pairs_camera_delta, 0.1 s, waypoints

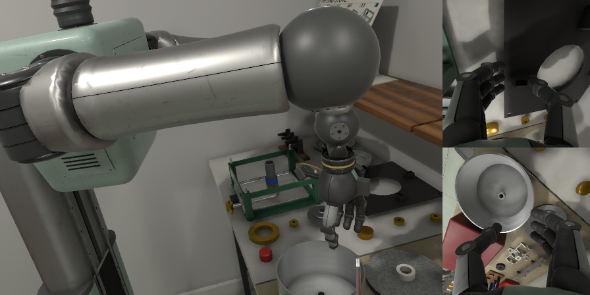R 244 172 726, 15 91 38, 63 -38 67, 49, tips 0 -35 145, 23 32 146, 0 33 146, -23 33 147. L 404 130 1116, 41 82 39, 89 -45 0, 39, tips 0 29 145, 23 -28 147, 0 -28 147, -23 -28 147. Base. Camera 1448, -17 -91 -38

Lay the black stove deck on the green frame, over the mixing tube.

R: position x=+0 y=+0 z=+1 rotation rx=+0.0 ry=+0.0 rz=-0.1 grip=-1 thumb thumb_x=+0 thumb_y=-1 thumb_z=+0 index index_x=+0 index_y=+0 index_z=+0 middle middle_x=+0 middle_y=-1 middle_z=+0 ring ring_x=+0 ring_y=+0 ring_z=+0 | L: position x=+1 y=-1 z=+0 rotation rx=+0.2 ry=+0.3 rz=+0.0 grip=-16 thumb thumb_x=+0 thumb_y=-26 thumb_z=-10 index index_x=+0 index_y=+15 index_z=-5 middle middle_x=+0 middle_y=+14 middle_z=-4 ring ring_x=+0 ring_y=+15 ring_z=-5 | base forward=+0 left=+0 turn_left=+0.0
